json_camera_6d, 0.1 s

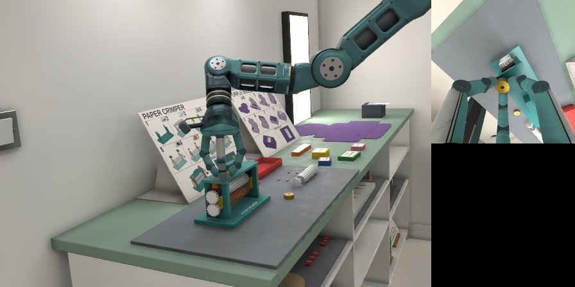R 19 67 1087, 7 98 19, 6 -19 98, 22, tips 0 -21 151, 16 9 151, -17 10 151. Base. Camera 1277, -7 -98 -19
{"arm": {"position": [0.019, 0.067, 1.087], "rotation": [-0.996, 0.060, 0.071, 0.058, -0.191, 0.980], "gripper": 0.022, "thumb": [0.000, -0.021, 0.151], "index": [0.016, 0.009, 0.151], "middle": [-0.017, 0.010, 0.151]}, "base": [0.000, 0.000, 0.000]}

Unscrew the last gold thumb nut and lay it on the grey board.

{"arm": {"position": [0.019, 0.066, 1.086], "rotation": [-0.996, 0.059, 0.071, 0.058, -0.196, 0.979], "gripper": 0.008, "thumb": [0.000, -0.017, 0.149], "index": [0.009, 0.005, 0.147], "middle": [-0.010, 0.005, 0.147]}, "base": [0.000, 0.000, 0.000]}
